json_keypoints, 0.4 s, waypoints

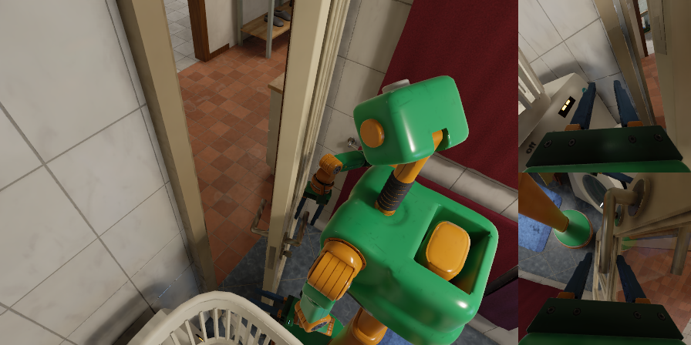R 248 -85 992, 4 32 -95, 94 32 14, 46. L 244 185 859, 96 25 -10, 21 -92 -35, 34. Camera 50 474 1894, 38 -53 -76, -79 -61 3
{"right": {"points": [243.4, -123.7, 1105.5, 216.8, -95.8, 987.1, 278.8, -74.5, 996.7]}, "left": {"points": [128.3, 154.8, 870.7, 249.2, 160.7, 849.4, 238.1, 210.0, 868.0]}}

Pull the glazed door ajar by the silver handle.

{"right": {"points": [266.2, -206.0, 1123.4, 228.0, -179.1, 1008.0, 290.7, -157.8, 1011.3]}, "left": {"points": [127.4, 154.1, 871.1, 248.4, 160.1, 849.6, 237.3, 209.4, 868.3]}}
